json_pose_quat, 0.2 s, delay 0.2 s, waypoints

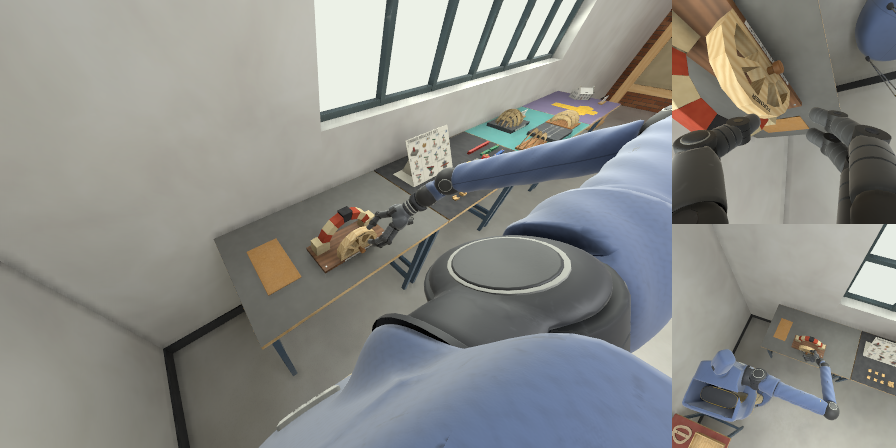R 500 -587 168, 41 52 -75, -81 58 -4, 63, tips 0 -43 176, 15 42 178, -15 42 178. Base. Head -40 45. Camera 114 -63 875, 54 -45 -71, -64 -76 0
{"arm": {"position": [0.500, -0.587, 0.168], "rotation": [0.323, -0.433, 0.829, 0.146], "gripper": 0.063, "thumb": [0.000, -0.043, 0.176], "index": [0.015, 0.042, 0.178], "middle": [-0.015, 0.042, 0.178]}, "base": [0.000, 0.000, 0.000], "head": [-0.700, 0.791]}

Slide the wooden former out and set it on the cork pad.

{"arm": {"position": [0.527, -0.590, 0.179], "rotation": [0.282, -0.568, 0.760, 0.143], "gripper": 0.062, "index": [0.015, 0.041, 0.178], "middle": [-0.015, 0.043, 0.178]}, "head": [-0.694, 0.789]}
